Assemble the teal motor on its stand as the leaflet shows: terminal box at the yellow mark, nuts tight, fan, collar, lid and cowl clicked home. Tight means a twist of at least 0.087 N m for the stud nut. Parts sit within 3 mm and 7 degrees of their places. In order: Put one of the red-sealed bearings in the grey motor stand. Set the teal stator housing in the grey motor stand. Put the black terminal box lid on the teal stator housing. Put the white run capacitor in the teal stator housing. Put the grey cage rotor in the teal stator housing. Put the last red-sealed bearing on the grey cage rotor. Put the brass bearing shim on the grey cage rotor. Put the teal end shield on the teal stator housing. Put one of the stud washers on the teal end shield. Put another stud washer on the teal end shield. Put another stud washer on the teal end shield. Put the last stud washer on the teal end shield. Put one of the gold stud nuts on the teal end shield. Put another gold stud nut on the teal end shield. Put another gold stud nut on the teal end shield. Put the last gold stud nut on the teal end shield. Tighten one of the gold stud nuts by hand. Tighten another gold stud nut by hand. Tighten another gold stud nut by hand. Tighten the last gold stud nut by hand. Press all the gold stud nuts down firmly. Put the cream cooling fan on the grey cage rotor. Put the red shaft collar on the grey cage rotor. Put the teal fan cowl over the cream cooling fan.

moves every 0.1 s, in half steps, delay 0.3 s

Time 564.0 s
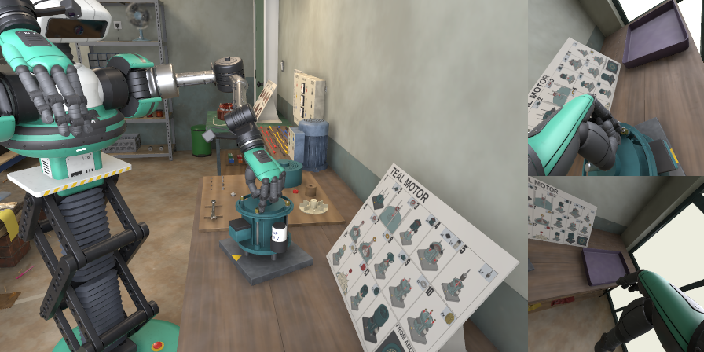C520 R419527390499600500580501440096t515488623i521606624m504606625r487607622l472604602e327517381 L497589443500600500438500579000t521456580i516448626m506456574r490460567l478461560e472522546

L501498520i500502499
L515500523e499498516
L525502520i500498501e499498512
Re498498500 L533500516e499498510
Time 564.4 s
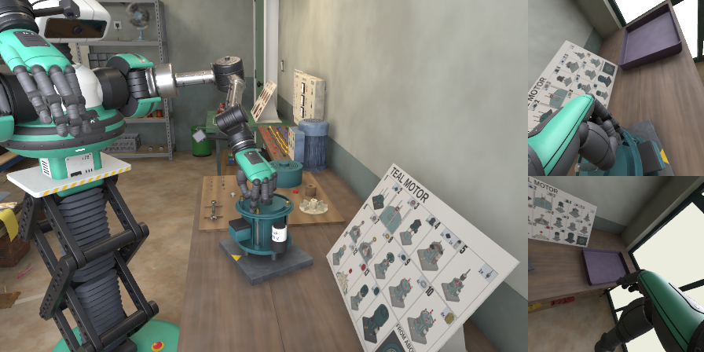C520 R419527389499600501580501440096t515488623i521606624m504606625r487607622l472604602e327517381 L493589443500600500439500579000t521456580i517453624m506456574r490460567l478461560e472522545

L528498506i499495502
L515498491i499495502
L495504482
L485498479i500501500
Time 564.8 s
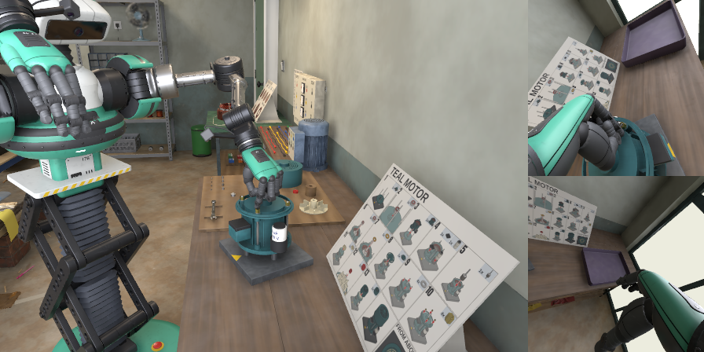C520 R419527390499600500580501440096t515488623i521606624m504606625r487607622l472604602e327517381 L498588446500600500439500579000t521456580i518454624m506456574r490460567l478461560e471521549

L477498480i500501500
L471498482i501503499
L463500482i501504499
L464500492
